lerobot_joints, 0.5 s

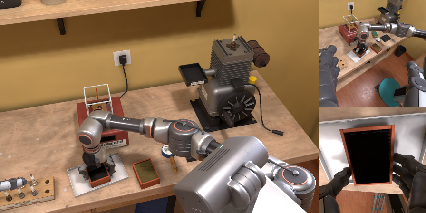R joints 80 -11 -81 32 -104 87 -39, 650 82 919, 0 0 -100, -17 -99 0, 75, tips 0 -49 145, 23 44 146, 0 44 147, -23 44 147. L joints 61 69 -11 92 -55 95 -112, 454 377 1364, 34 -81 -48, -87 -46 16, 126, tips 0 76 145, 23 -74 147, 0 -74 147, -23 -74 147. Torso joints 713. Base. Camera -160 318 2012, 62 -41 -68, -56 -83 -1
{"right_j1.pos": 80.3, "right_j2.pos": -10.5, "right_j3.pos": -81.2, "right_j4.pos": 31.5, "right_j5.pos": -103.9, "right_j6.pos": 87.4, "right_j7.pos": -38.9, "right_grip.pos": 60, "right_thumb_x.pos": 0.0, "right_thumb_y.pos": -49.1, "right_thumb_z.pos": 144.8, "right_index_x.pos": 23.0, "right_index_y.pos": 43.5, "right_index_z.pos": 146.4, "right_middle_x.pos": 0.0, "right_middle_y.pos": 43.6, "right_middle_z.pos": 146.8, "right_ring_x.pos": -23.0, "right_ring_y.pos": 43.7, "right_ring_z.pos": 146.8, "left_j1.pos": 61.2, "left_j2.pos": 69.5, "left_j3.pos": -11.0, "left_j4.pos": 92.4, "left_j5.pos": -55.0, "left_j6.pos": 94.5, "left_j7.pos": -111.6, "left_grip.pos": 100, "left_thumb_x.pos": 0.0, "left_thumb_y.pos": 75.7, "left_thumb_z.pos": 144.9, "left_index_x.pos": 23.0, "left_index_y.pos": -74.1, "left_index_z.pos": 146.5, "left_middle_x.pos": 0.0, "left_middle_y.pos": -74.1, "left_middle_z.pos": 146.5, "left_ring_x.pos": -23.0, "left_ring_y.pos": -74.1, "left_ring_z.pos": 146.5, "t1.pos": 713.4, "forward.pos": 0.0, "left.pos": 0.0, "turn_left.pos": 0.0}

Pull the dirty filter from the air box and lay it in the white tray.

{"right_j1.pos": 80.4, "right_j2.pos": -10.3, "right_j3.pos": -81.2, "right_j4.pos": 32.0, "right_j5.pos": -103.9, "right_j6.pos": 87.5, "right_j7.pos": -38.6, "right_grip.pos": 65, "right_thumb_x.pos": 0.0, "right_thumb_y.pos": -52.4, "right_thumb_z.pos": 144.7, "right_index_x.pos": 23.0, "right_index_y.pos": 47.9, "right_index_z.pos": 146.4, "right_middle_x.pos": 0.0, "right_middle_y.pos": 47.9, "right_middle_z.pos": 146.7, "right_ring_x.pos": -23.0, "right_ring_y.pos": 48.0, "right_ring_z.pos": 146.7, "left_j1.pos": 61.2, "left_j2.pos": 69.5, "left_j3.pos": -11.0, "left_j4.pos": 92.4, "left_j5.pos": -54.9, "left_j6.pos": 94.5, "left_j7.pos": -111.5, "left_grip.pos": 100, "left_thumb_x.pos": 0.0, "left_thumb_y.pos": 75.8, "left_thumb_z.pos": 144.9, "left_index_x.pos": 23.0, "left_index_y.pos": -74.1, "left_index_z.pos": 146.5, "left_middle_x.pos": 0.0, "left_middle_y.pos": -74.1, "left_middle_z.pos": 146.5, "left_ring_x.pos": -23.0, "left_ring_y.pos": -74.1, "left_ring_z.pos": 146.5, "t1.pos": 713.4, "forward.pos": 0.0, "left.pos": 0.0, "turn_left.pos": 0.0}
